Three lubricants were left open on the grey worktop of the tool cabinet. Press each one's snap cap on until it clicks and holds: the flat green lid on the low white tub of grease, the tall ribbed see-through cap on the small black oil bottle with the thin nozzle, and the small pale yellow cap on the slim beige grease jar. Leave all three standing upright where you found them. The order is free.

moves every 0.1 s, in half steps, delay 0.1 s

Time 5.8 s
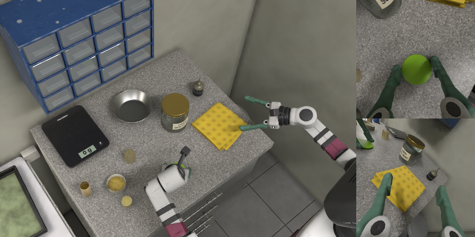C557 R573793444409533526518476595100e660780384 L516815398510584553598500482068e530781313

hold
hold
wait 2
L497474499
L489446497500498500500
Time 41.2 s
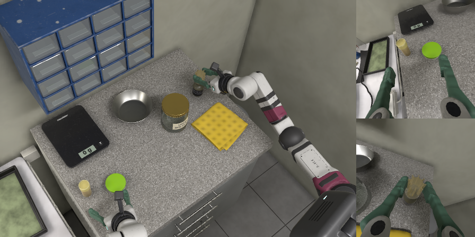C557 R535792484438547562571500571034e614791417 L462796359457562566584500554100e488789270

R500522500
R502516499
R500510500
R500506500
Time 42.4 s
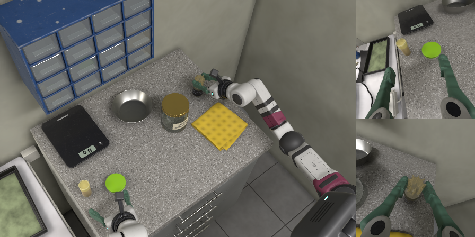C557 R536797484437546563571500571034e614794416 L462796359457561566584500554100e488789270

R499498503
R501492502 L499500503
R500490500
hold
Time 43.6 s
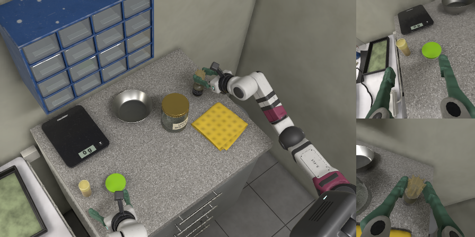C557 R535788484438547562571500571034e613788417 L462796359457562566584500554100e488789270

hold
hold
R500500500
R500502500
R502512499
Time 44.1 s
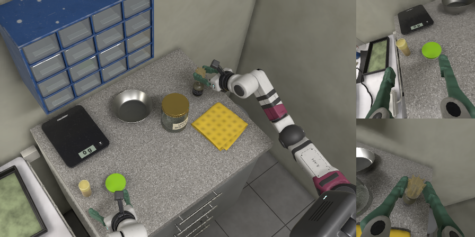C557 R535787484438547562571500571034e613787417 L462796359457562566584500554100e488789270

R502526499
R500536500
R500536500
R500530500
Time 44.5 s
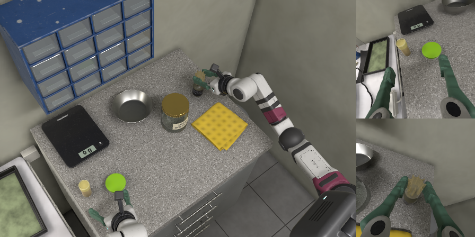C557 R535795484438547562571500571034e614792416 L462796359457562566584500554100e488789270

R500522500
R502514499
R500506500
R500506500
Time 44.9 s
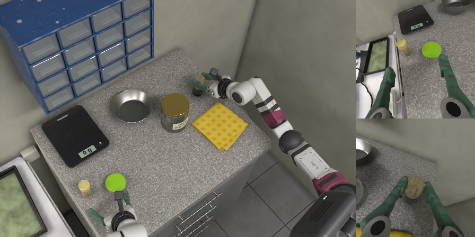C557 R535797484438547562571500571034e614794416 L462796359457562566584500555100e488789270

R500512500
R498516501
R498520501
R499520503
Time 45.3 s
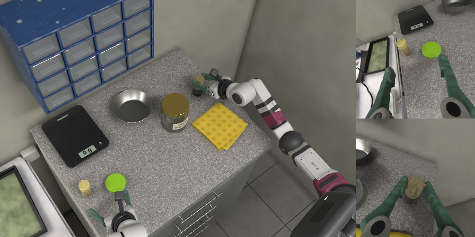C557 R536797484437546563571500571034e614795416 L462796359457561566584500554100e488789270

R499522503
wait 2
R497524504
R497528504
R496530505
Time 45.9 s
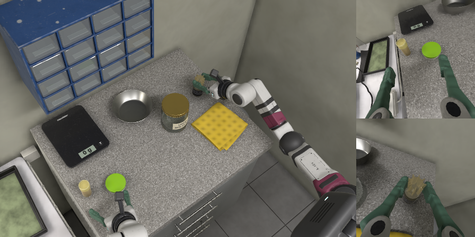C557 R536798484437545563571499571034e614795415 L462796359457561566584500554100e488789270

R496532505
L497504506
hold
R497524504
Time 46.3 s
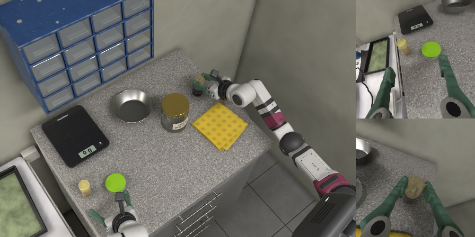C557 R536798484437545564571499571034e614795415 L462796358457561566584500555100e488789270

R499514503
R499508503
R500502500
R500496500
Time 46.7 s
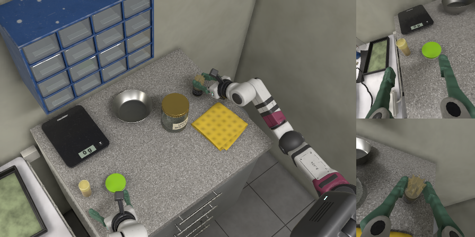C557 R536797484438547563571499571034e614794416 L462796359457561566584500555100e488789270

R500490500
R500488500 L500500500
R500490500
hold
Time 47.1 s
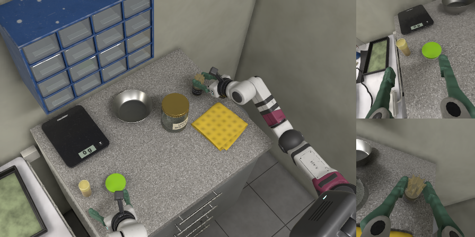C557 R535796484438547562571500571034e614793416 L462796359457562566584500554100e488789270

hold
hold
R502506499
R501510497
R499508498
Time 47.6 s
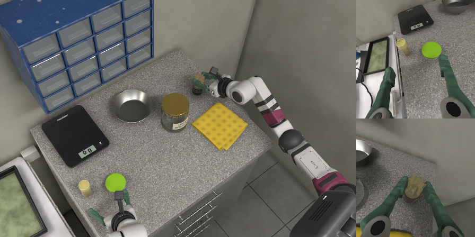C557 R536797484438547562571500571034e614794416 L462796359457562566584500554100e488789270

R500504500501500502521
R500502500
hold
R500502500
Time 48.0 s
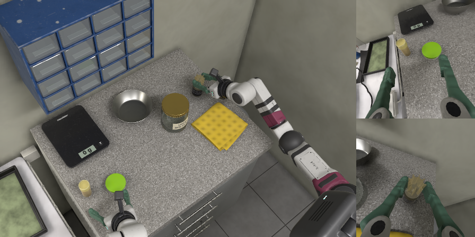C557 R536797484437547563571500571034e614794416 L462796359457562566584500554100e488789270

hold
hold
hold
hold
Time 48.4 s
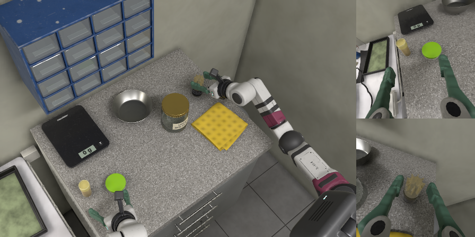C557 R535798484437547562571500571055e614794416 L462796359457562566584500555100e488789270

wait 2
R500472500
R503442496500500500511
R512422484
R526418468499500498533
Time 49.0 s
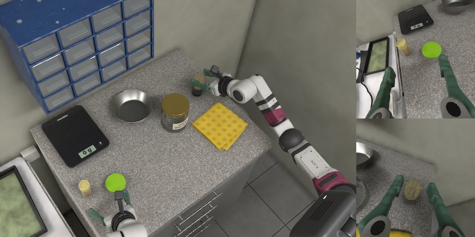C557 R536787483437547563571500571056e614790417 L462796359457562566584500555100e488789270

R539426451
R547440440500500500537
R544458446
R532470459
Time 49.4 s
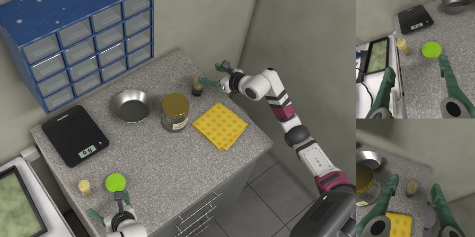C557 R546773471437546563571500571089e621789420 L462796359457562566584500554100e488789270

R515484478
hold
R500502500
hold
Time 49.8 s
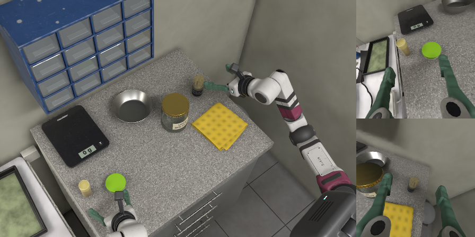C557 R548771468438547562571500571100e622788420 L462796359457562566584500554100e488789270

hold
hold
hold
hold
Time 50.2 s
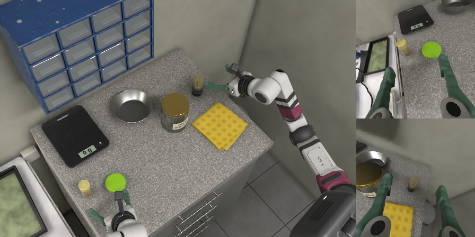C557 R548771468437547562571500571100e622788420 L462796359457562566584500555100e488789270

hold
hold
hold
hold
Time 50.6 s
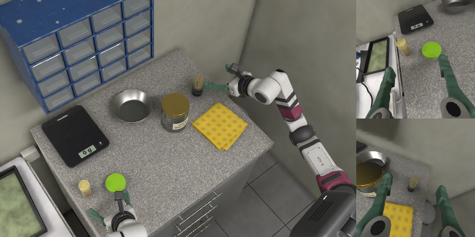C557 R548771468438547562571500571100e622788420 L462796359457562566584500555100e488789270

done
